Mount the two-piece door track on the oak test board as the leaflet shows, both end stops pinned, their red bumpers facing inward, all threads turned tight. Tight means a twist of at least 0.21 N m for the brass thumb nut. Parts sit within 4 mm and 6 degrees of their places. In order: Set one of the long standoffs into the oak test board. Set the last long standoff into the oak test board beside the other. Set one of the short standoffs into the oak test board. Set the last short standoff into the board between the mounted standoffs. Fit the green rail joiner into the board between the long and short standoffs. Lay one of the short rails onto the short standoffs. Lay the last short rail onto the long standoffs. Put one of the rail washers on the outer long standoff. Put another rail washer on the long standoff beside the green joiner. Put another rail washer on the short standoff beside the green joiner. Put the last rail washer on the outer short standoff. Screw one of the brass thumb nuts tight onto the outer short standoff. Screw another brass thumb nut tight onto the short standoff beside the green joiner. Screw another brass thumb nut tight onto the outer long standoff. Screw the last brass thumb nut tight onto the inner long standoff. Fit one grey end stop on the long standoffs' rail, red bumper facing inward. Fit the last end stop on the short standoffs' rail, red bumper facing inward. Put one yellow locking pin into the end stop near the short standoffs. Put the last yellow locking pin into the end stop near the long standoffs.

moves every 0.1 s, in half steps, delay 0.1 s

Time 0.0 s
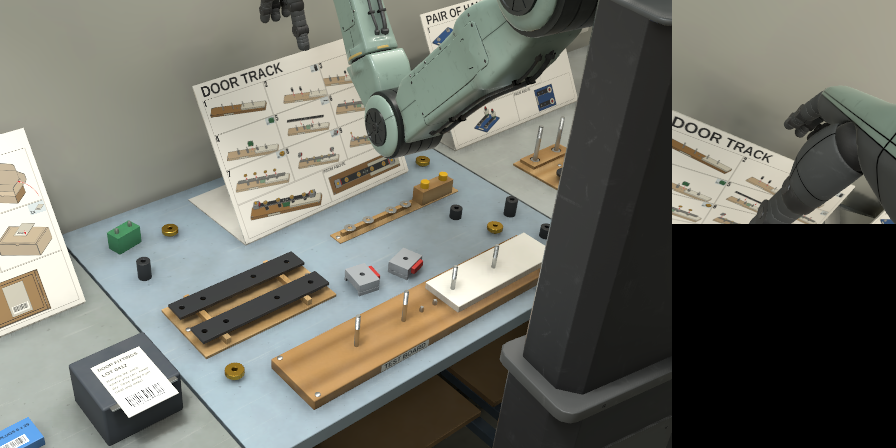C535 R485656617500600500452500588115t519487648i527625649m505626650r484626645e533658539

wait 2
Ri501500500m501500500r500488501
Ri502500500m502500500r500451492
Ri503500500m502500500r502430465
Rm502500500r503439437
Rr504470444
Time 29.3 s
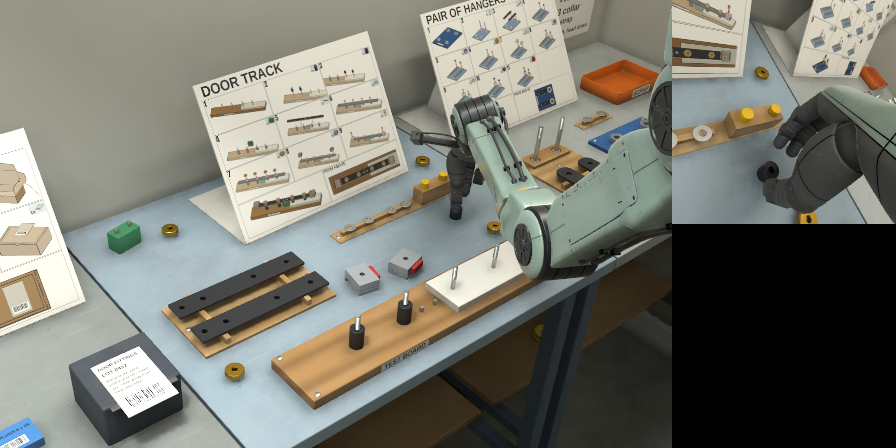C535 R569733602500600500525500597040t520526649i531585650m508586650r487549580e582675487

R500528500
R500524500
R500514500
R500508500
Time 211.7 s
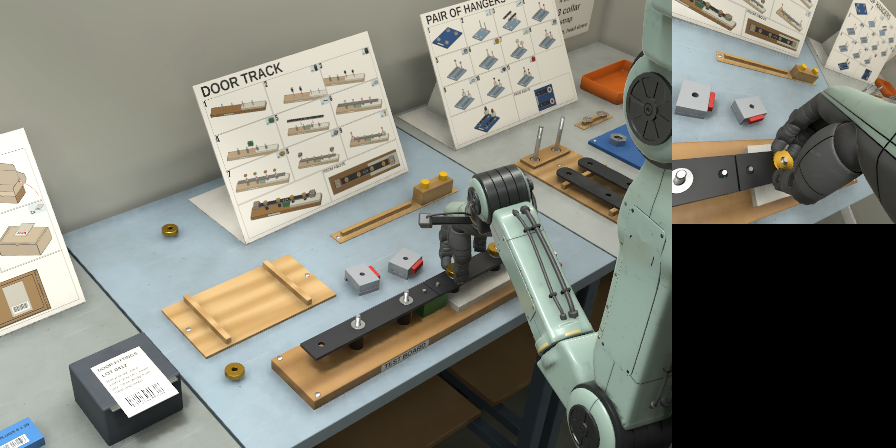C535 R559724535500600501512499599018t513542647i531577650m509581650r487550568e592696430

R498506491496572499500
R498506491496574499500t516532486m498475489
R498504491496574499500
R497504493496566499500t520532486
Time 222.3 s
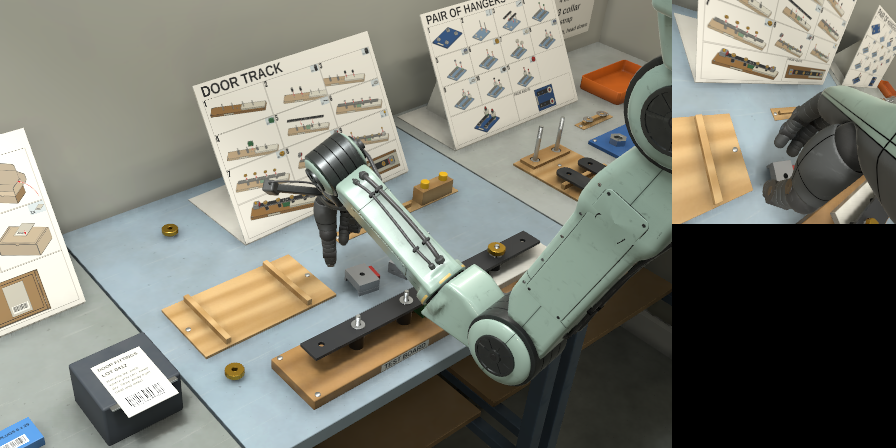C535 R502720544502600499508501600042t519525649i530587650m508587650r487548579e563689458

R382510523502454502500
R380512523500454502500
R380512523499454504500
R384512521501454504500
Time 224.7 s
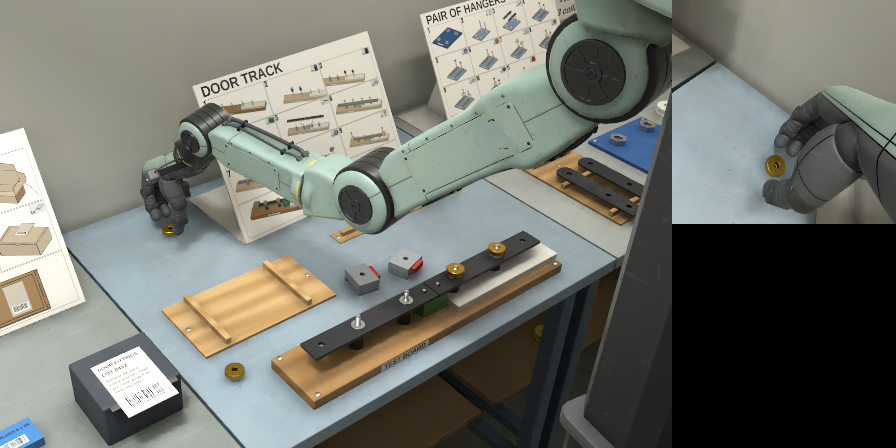C535 R433733580501600499438501578042t519525649i530587650m508587650r487548579e521667505

hold
hold
hold
hold
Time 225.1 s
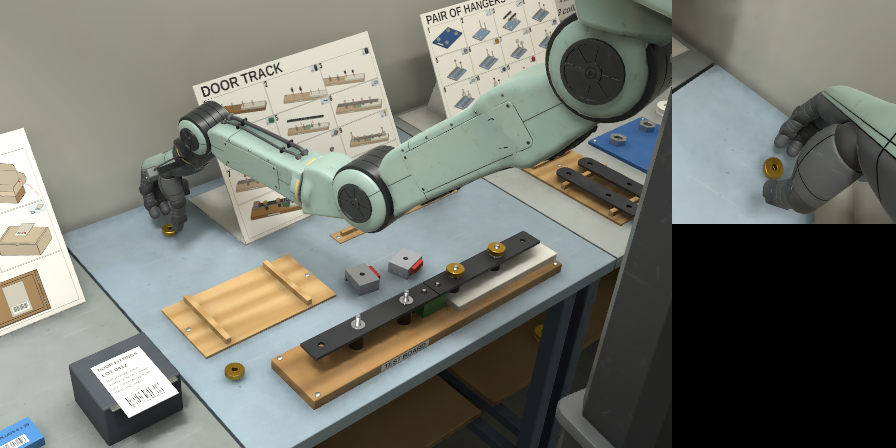C535 R434733579500600500438501578042t519525649i530587650m508587650r487548579e521667504

R498510510
R500516512
R500522510
R499526504
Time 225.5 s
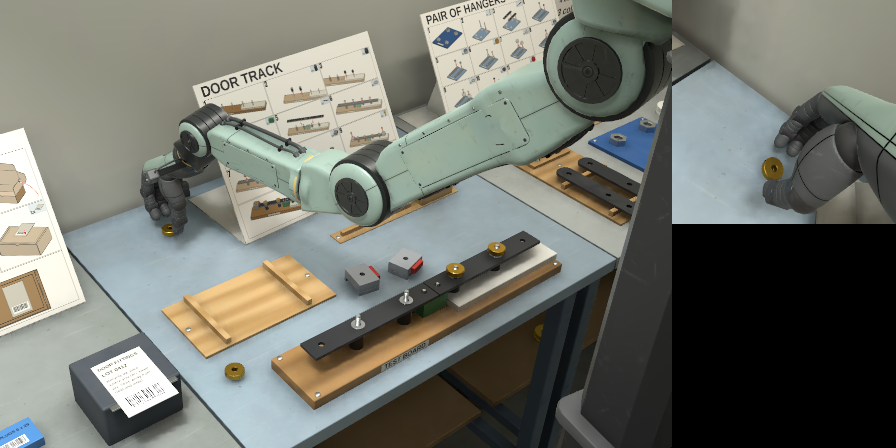C535 R433736581501600499438501578042t519525649i530587650m508587650r487548579e520665506

R500522502
R500516500
R500508500
hold
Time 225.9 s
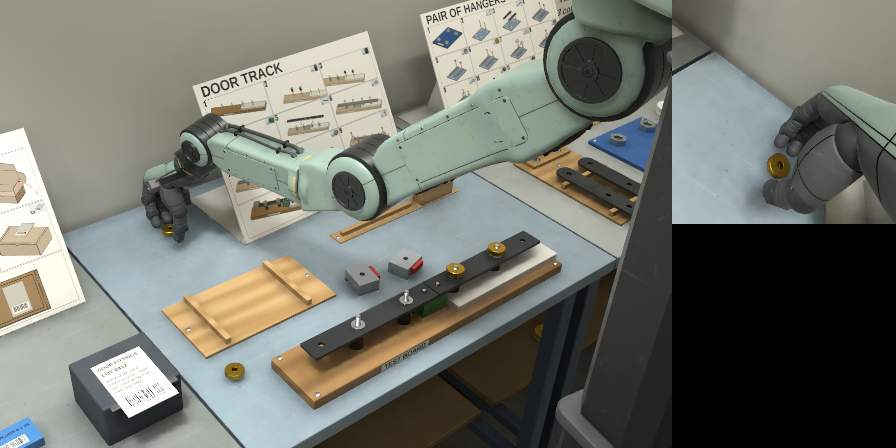C535 R433740582500600499438501578042t519525649i530587650m508587650r487548579e519664507

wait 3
R500502500
Rt500504500i500499500m500498500r500500499
Rt501508499i500497500m500496499r500500496
Rt501509499i500496500m500495499
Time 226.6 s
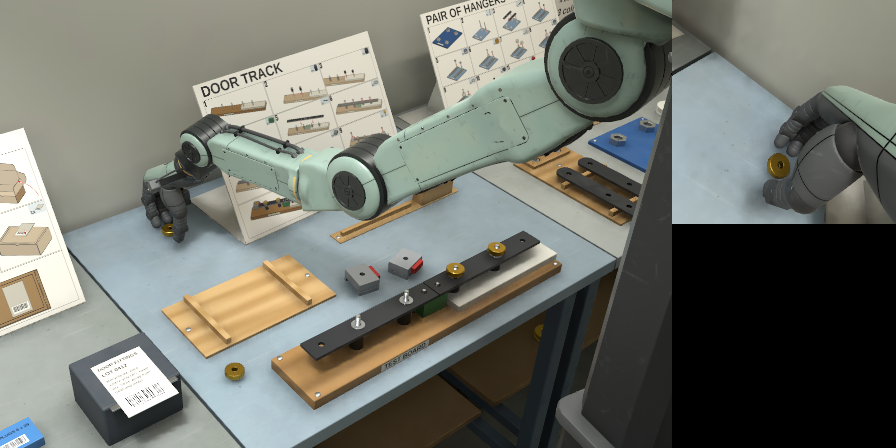C535 R433740582500600499438501578040t520527649i530587650m508586650r487548579e519664507

Rt500506499m500498499r500500496
R500502500t499498501i500499500m500500501r500500504
R500502500500500500500t499499501i500497500m500498501
Rt499501501i500496500m500497501r500500504
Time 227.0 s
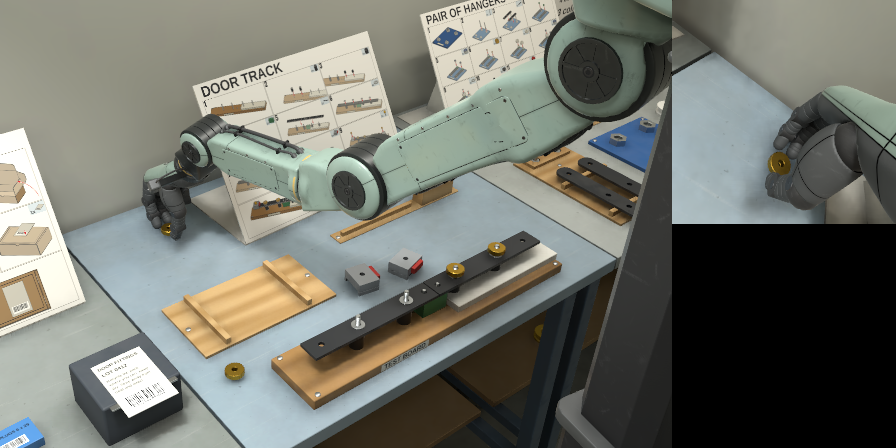C535 R433740582500600500438500578032t520532648i530584650m508583649r487548577e519664507

Rt500503500i500496500m500495500
Rt500504500i500496500m500495500
Rt500505500i500496500m500495500
Ri500496500m500495500
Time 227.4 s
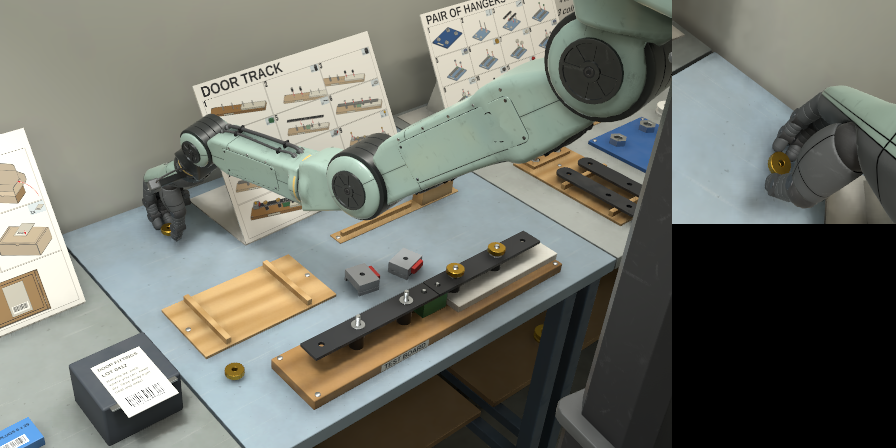C535 R433740582500600499438501578025t520534649i530579650m508578650r487548580e519663507

Rt500500499i500496500m501500500
Rt500503499i500499500m500499499
Rt501512497i500496499m500495498r500500498
Rt502522494i499493497m499490496r500500496
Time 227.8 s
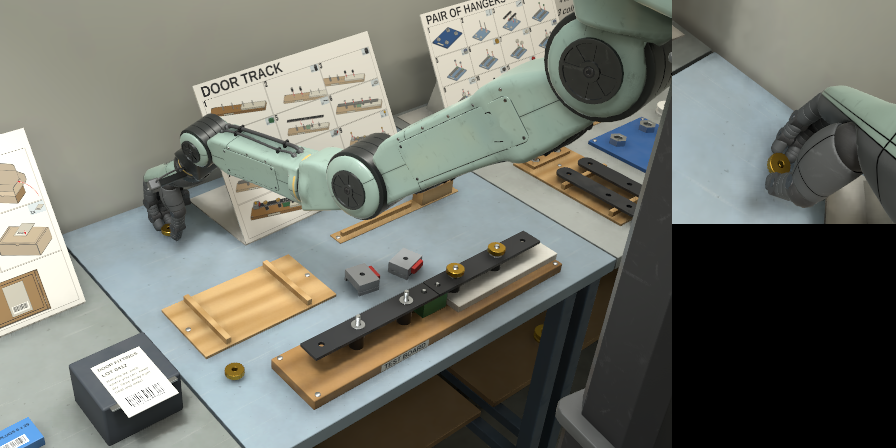C535 R433740582500600499438501578023t520534649i531576650m508576650r487548580e519663507

Rt503527491i498489496m499488495
R500500500r500500496
R500486500t502524492r500500497
R505470497500498500500m500488495r500500497
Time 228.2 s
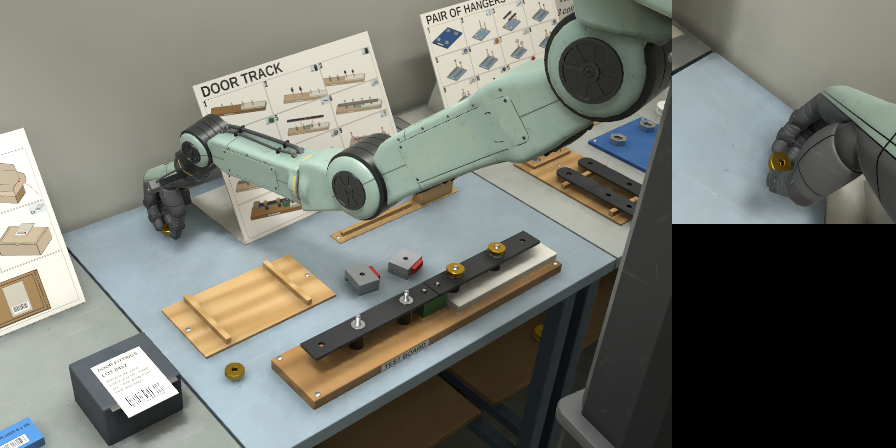C535 R433740582500600499438501578019t520537648i530576649m507575649r487548575e520664507

R516460489502490500500r500501497
R530458479502484500500
R538458472500482500500r500501497
R547462468498476500500
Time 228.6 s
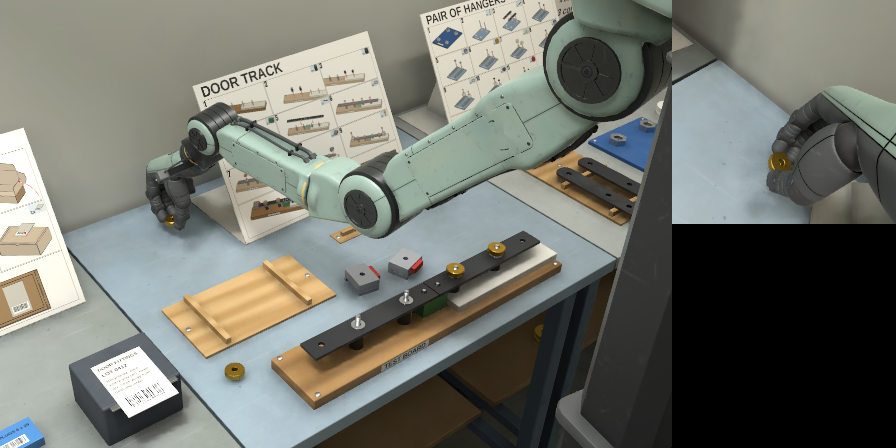C535 R438731578500600501432500573020t520537648i530576649m508575649r487549571e528673502

R556468461498470500500r500501497
R563470457498468500500
R576468449498462500500
R587466439498454500500r500502499
